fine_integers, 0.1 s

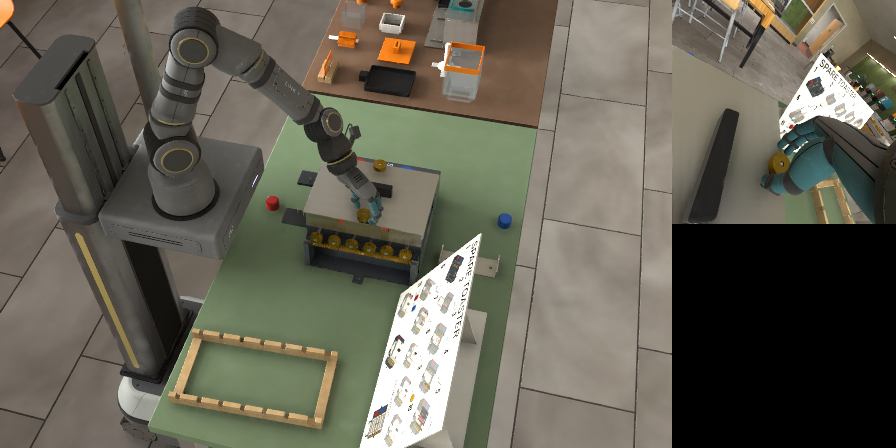R 456 52 171, 1 1 -100, 84 -54 1, 39, tips 13 14 105, 18 65 106, 4 65 105. Base. Camera 730 -1027 1458, -19 61 -77, 96 27 -3
45560,5160,17143,-27544,-15096,-269,3873,1290,1378,10462,1805,6536,10565,350,6485,10481,0,0,0

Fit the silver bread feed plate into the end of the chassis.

45425,4982,19859,-27529,-15102,-136,3008,1287,1854,10460,1802,5986,10561,350,6089,10581,4,1,0
